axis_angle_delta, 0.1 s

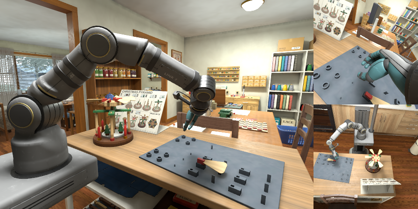R 456 -294 997, 0 42 -91, 100 2 0, 22, tips 13 22 104, 20 57 105, 5 57 105. Base. Camera -138 -523 1190, 84 53 -16, 53 -85 0

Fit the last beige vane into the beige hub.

position: -0.9 -5.3 -3.9; rotation: -0.05 0.05 -1.00 7.2; gripper: 2.2; thumb: 0.0 0.0 0.0; index: 0.0 -0.1 0.0; middle: 0.0 0.0 0.0
base: 0.0 0.0 0.0
